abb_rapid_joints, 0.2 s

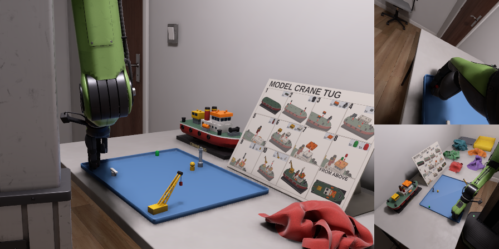R joints -13 6 96 -46 9, 404 -199 19, 0 0 -100, 99 -11 0, 3, tips 15 37 124, 24 54 125, 6 57 125, -10 40 64. Torso joints 871. Base. Camera -773 -134 397, 94 -27 -22, -28 -96 2
MoveAbsJ [-13.4,5.7,96.2,-45.9,9.2], vmax, fine, tool0;
g_MoveTo 3.3;
Set_thumb [15.1,36.9,123.8];
Set_index [24.2,53.6,125.3];
Set_middle [5.9,56.8,124.9];
Set_ring [-9.8,40.2,63.5];
Set_torso [870.9];
Set_base [0.0,0.0,0.0];

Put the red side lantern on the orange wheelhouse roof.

MoveAbsJ [-13.7,6.1,99.1,-48.6,10.0], vmax, fine, tool0;
g_MoveTo 0.0;
Set_thumb [16.1,44.9,121.8];
Set_index [23.3,49.8,124.1];
Set_middle [5.6,52.7,122.9];
Set_ring [-9.8,40.2,60.5];
